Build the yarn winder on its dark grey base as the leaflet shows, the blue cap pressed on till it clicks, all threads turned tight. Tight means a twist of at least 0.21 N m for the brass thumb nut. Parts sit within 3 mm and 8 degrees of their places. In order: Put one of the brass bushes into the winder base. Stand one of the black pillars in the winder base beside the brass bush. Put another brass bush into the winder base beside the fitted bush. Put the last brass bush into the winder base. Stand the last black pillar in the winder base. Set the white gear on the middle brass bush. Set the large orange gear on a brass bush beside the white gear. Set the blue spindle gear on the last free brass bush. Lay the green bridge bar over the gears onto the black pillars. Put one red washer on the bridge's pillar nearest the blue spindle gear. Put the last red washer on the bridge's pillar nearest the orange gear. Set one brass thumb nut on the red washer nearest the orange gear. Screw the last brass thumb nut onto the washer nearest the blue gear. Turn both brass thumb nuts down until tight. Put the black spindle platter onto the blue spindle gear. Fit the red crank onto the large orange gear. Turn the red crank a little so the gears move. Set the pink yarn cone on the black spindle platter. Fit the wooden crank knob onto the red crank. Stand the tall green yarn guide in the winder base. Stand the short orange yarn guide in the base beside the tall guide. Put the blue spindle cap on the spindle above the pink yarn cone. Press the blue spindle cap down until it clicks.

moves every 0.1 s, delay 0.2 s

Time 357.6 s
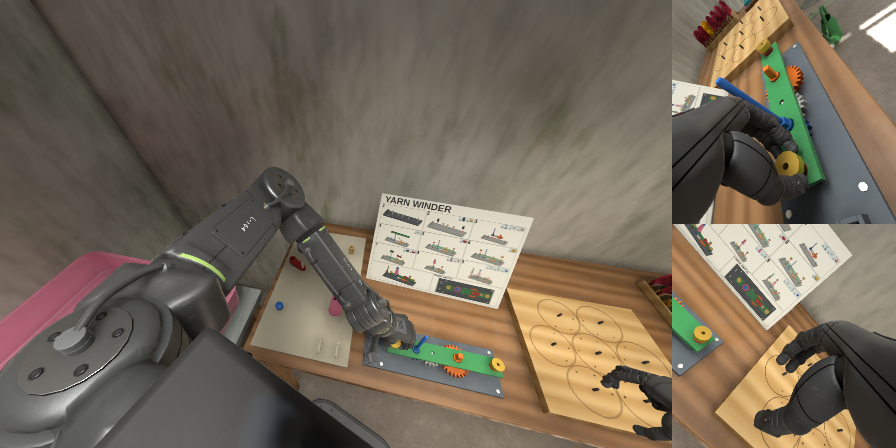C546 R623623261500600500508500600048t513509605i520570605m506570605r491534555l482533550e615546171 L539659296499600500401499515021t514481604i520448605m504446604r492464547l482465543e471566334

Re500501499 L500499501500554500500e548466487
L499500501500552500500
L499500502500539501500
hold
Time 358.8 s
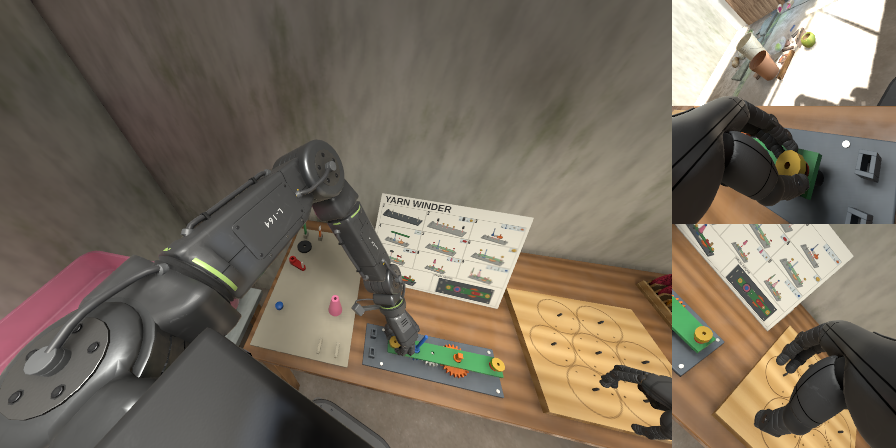C546 R622624262500600500504500600044t513511605i520567605m505567605r491534555l482533550e615548172 L538659296499600500440500580022t514480604i520448605m505445605r492464547l482465543e488553330

R466533532500476500500t500506499i500497500m500497499
R465535532500475500500t500501500i500498500m500499500
R465536531500475500500t500506499i500496499m500496499
R467537529501475499500t500499500i500499500m500500501
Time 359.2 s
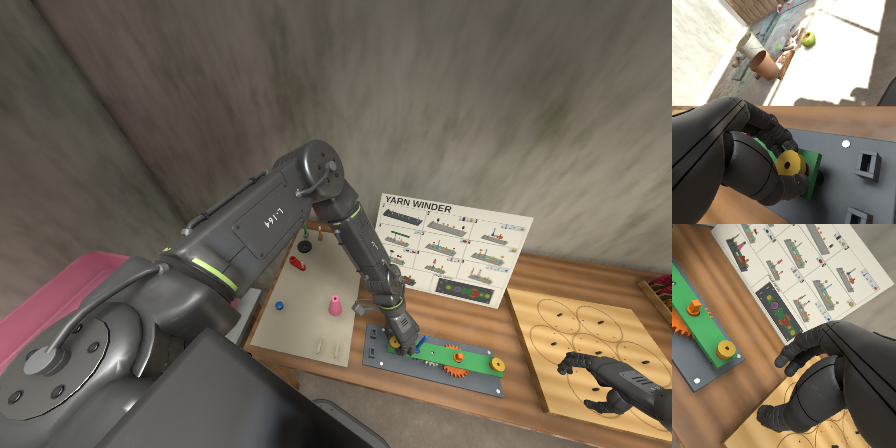C546 R612634271500600500481500598036t513516604i520564605m505564605r491534555l482533550e618563180 L538659296499600500440500580022t514480604i520448605m505445605r492464547l482465543e488553330

R471536526501475500500i500501500 Lt494485496m500506498
R476534522501476500500m500501500
R481534518500482500500
R484534514
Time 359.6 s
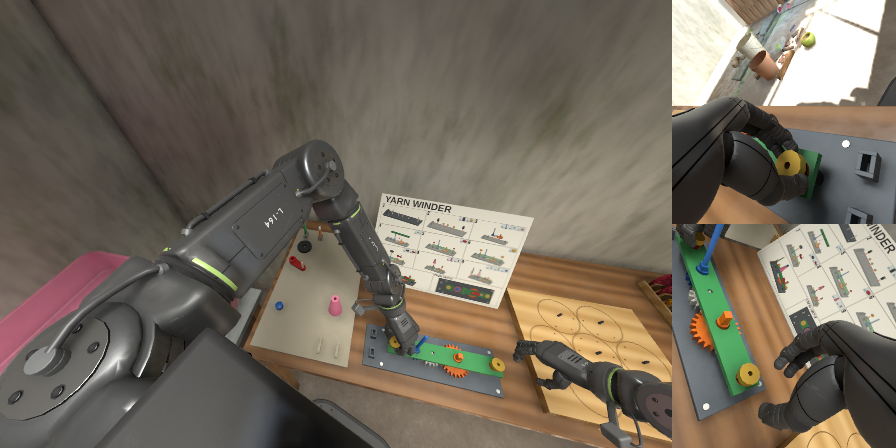C546 R603645280500600500455500589036t513515604i520564605m505564606r491534555l482533550e618578190 L538659296499600500440500580022t513480604i520448605m506445605r492464547l482465543e488553330

R489526509
hold
hold
hold
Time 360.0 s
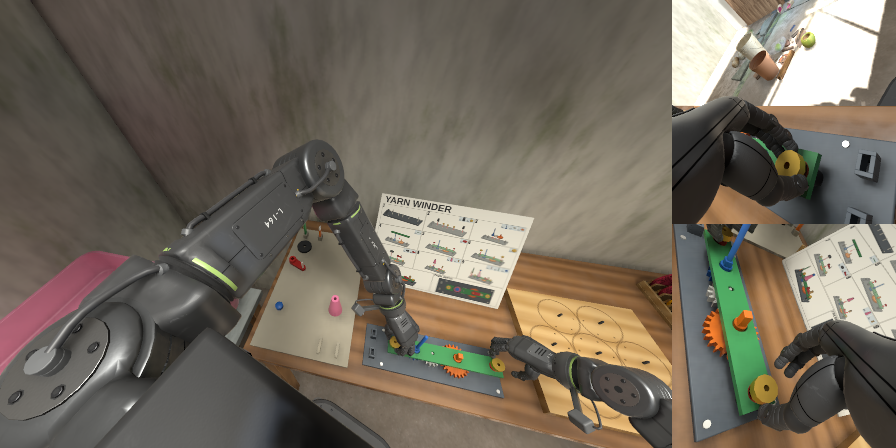C546 R599654283500600500447500585037t513515604i520564605m505563605r491534555l482533550e617585195 L538659296499600500440500580022t513480604i520448605m506445605r492464547l482465543e488553330

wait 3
R500500500
hold
hold
R499500500
hold
hold
Re500500501 Le497504501
Re500500501 Le492508503
Le487512505
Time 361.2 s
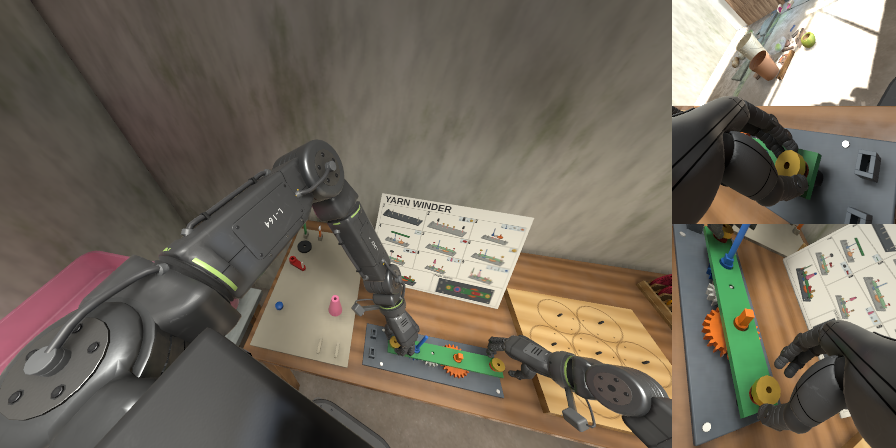C546 R599655284500600500447500585037t513515604i520564605m505563605r491534555l482533550e616586196 L538659296499600500440500580022t513480604i520448605m506445605r492464547l482465543e488554330

Le484516506
Le479519507
Le476522507
L501500500t497485496m499507497e475525506
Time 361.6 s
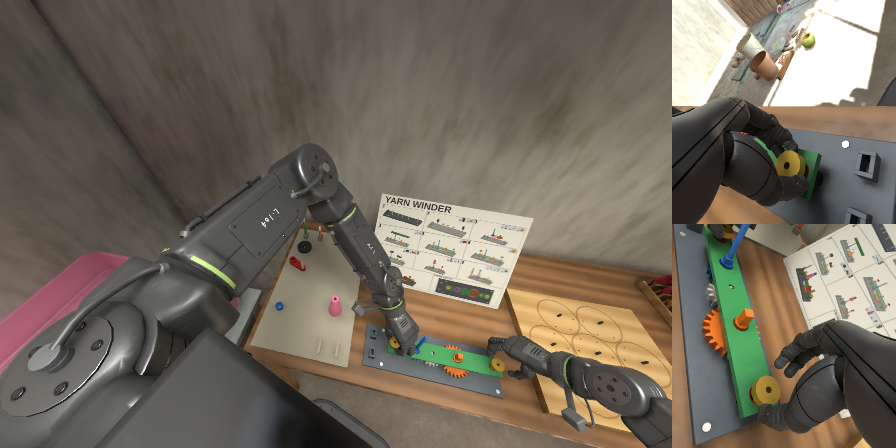C546 R599655284500600500447500585037t513515604i520564605m505563605r491534555l482533550e616586196 L538659296499600500440500580022t513480604i520448605m506445605r492464547l482465543e483558331

R500499500 Le471530505
Le468536503
Le465543500
Le463549495
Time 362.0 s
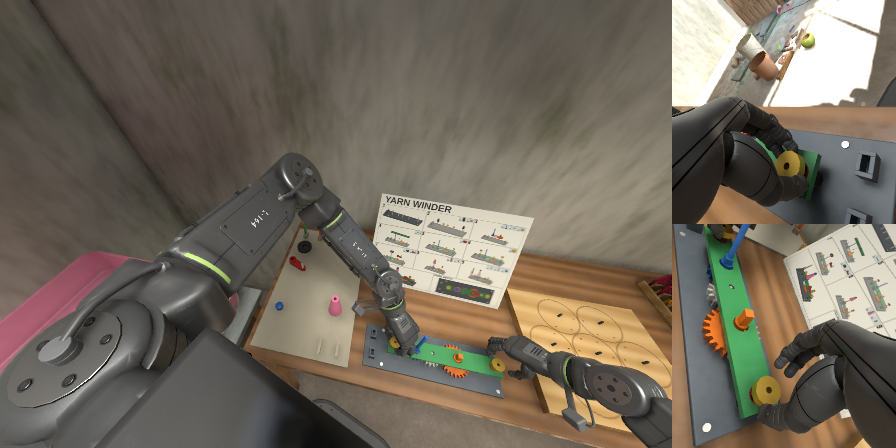C546 R599655284500600500447500585037t513515604i520564605m505563605r491534555l482533550e616586196 L538659295499600500440500580022t513481604i520448605m505445604r492464547l482465543e475565333

L502500501501500499500e463554490
Le464557484
Le468559478
Li500502499m500505498e472560472
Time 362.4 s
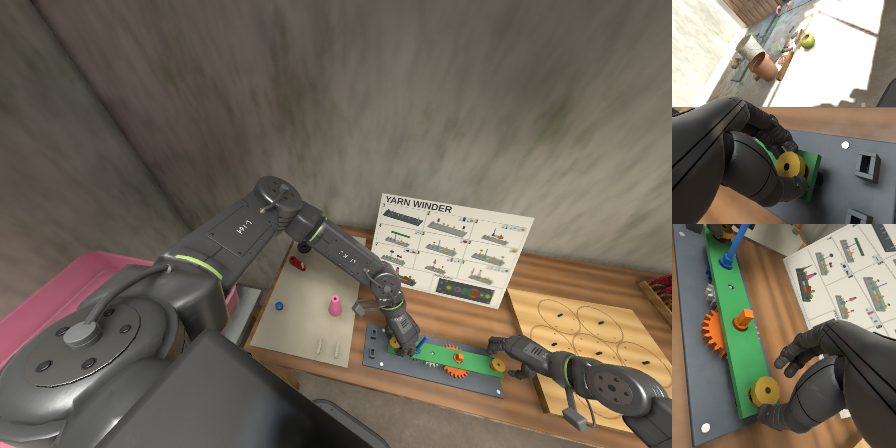C546 R599655284500600500447500585037t513515604i520564605m505563605r491534555l482533550e617586195 L538659295499600500441500580022t513481604i520449605m505446604r492464547l482465543e464580331

Le477559466
L501500501e484547470
Le491529479
L501500501
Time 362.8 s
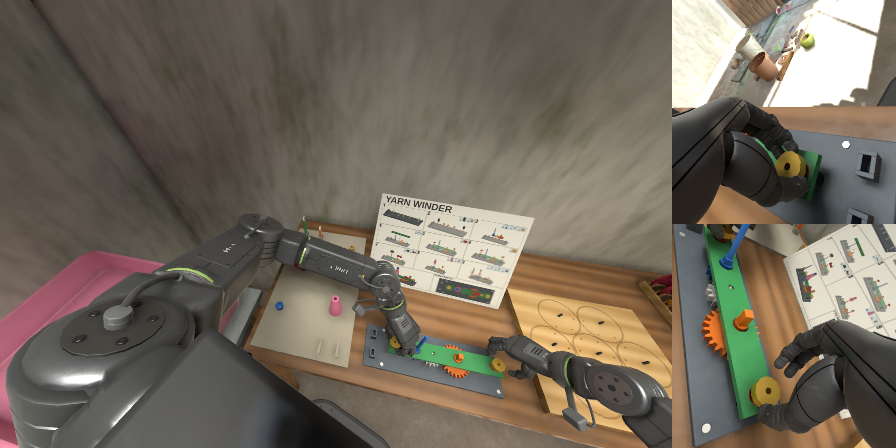C546 R599654284500600500447500585037t513515604i520564605m505563605r491534555l482533550e617586196 L538659295500600500441500580022t513481604i520448605m505446604r492464547l482465543e456598322

hold
hold
hold
L500500500500500500500
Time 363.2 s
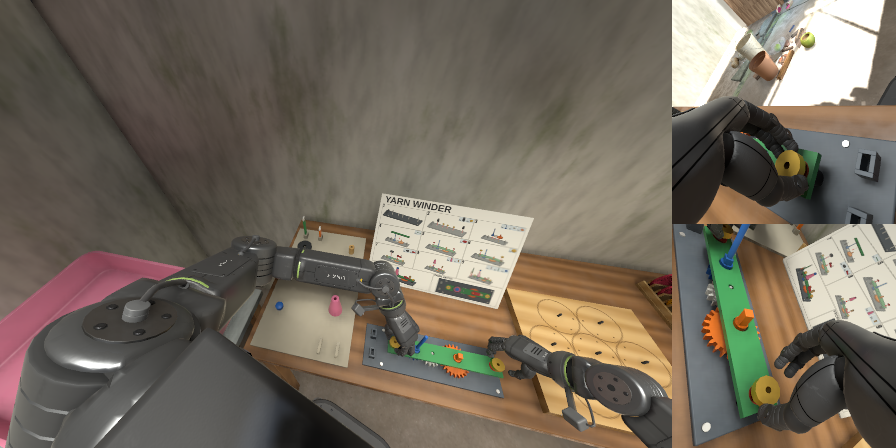C546 R599655284500600500447500585037t513515604i520564605m505563605r491534555l482533550e617586196 L538659296500600500440500580022t513480604i521447605m505445604r492464547l482465543e454601320

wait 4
R499508499 Lt498493499i500502500m500504499
R499515499 L500500500500497500500t501500500i500501500m500501500
R498515499 L502500500500484500500t500501500i500499500m500499500
R499510500 L503500501500468500500t500501500i500498500m500498500
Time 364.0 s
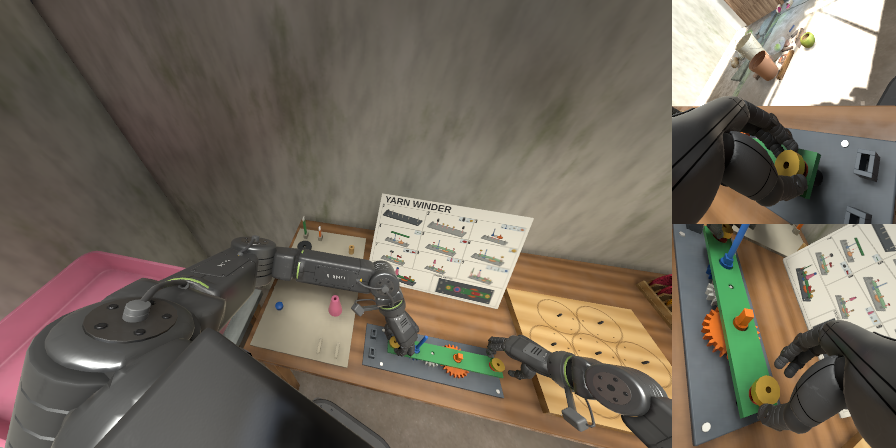C546 R599656284500600500447500585037t513515604i520564605m505563605r491534555l482533550e616587196 L538659296499600500440500580022t513480604i521447605m505444604r492464547l482465543e454601320

L504500502501454499500t499502500i500497500m500498500
R497500499 L503499502500449498500t499502500i500497500m500497500e472524475
R489499494 L505499510500460498500e481525473
R482499488t500503500i500498500m500498500 L506499518500475498500t500497500i499500500m500499500r500502508l500502507e491521478
